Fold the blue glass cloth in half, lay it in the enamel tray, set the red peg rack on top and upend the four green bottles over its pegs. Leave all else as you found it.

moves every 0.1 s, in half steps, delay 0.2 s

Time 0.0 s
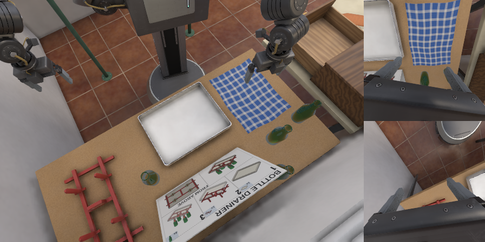C569 R363660352500600500597500526110e341578410 L561662357500600500597500526110e580582416

hold
R500494500 L500494500
R500482500e500482500 L500482500e500482500
R500464500e500464500 L500464500e500464500
R501450502e500452500 L501450502e500450500
R500442503e502448503 L501442502e497448502
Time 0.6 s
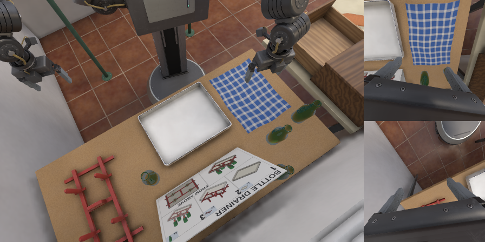C569 R363658352500600500597500526110e342577410 L560659356500600500597500526110e580581416

R500444500e502450503 L500444500e498450501
R500450500e501452502 L500452500e500454500
R500458500e500456500 L500458500e502456499
R500462500e499458498 L500462500e502458499
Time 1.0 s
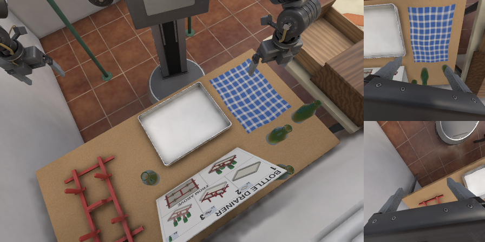C569 R363647352500600500597500526110e342567410 L561648357500600500597500526110e579571416

R500472500e495466496 L500472500e503464498
hold
hold
hold
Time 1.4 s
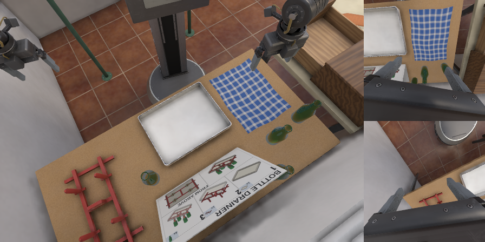C569 R363640352500600500597500526110e342558410 L561642357500600500597500526110e580562416

L500498500
hold
hold
B500500507
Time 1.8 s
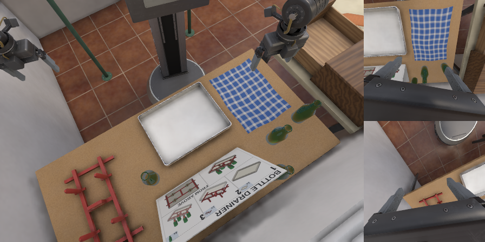C569 R363640352500600500597500526110e341558410 L561642356500600500597500526110e580562416

B500500521
R502500499 L503500500 B500500540
R506498498 B500500555
L508502504 B500500564
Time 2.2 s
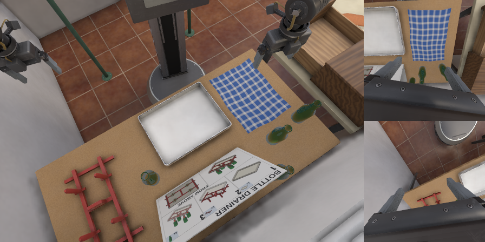C569 R368640348500600500596500530110e343558407 L564642360500600500595500530110e581562419

R506498501 B500500567
R501500502 B500500566
B500500560
B500500547
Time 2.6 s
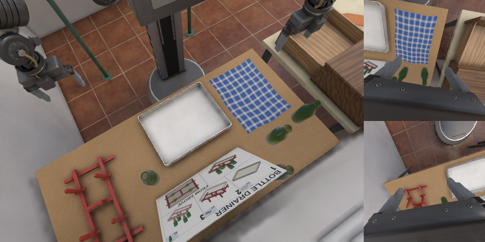C569 R394640332500600500588500547110e357558386 L585642381500600500588500547110e590562440

L499498498 B500500530
R496500501 B500500513
R493500501 L495498496
hold
